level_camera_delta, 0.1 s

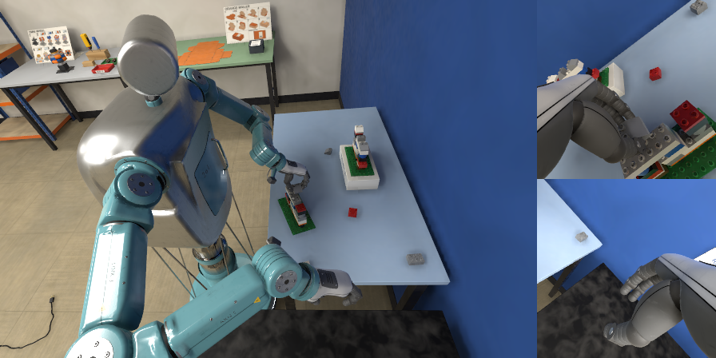R 66 636 250, 0 100 0, 100 0 9, 47, tips 15 16 124, 21 78 125, 4 78 125. L 22 773 720, 0 100 0, -96 0 -27, 26, tips 15 -25 124, 20 -66 125, 3 -66 125. Base. Camera 926, -8 70 71, 99 11 0

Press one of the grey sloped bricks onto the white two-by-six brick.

R500500500500500500501t500500500i500500500 L489514477500499500485t502475492i500517494m501509497 B500500500
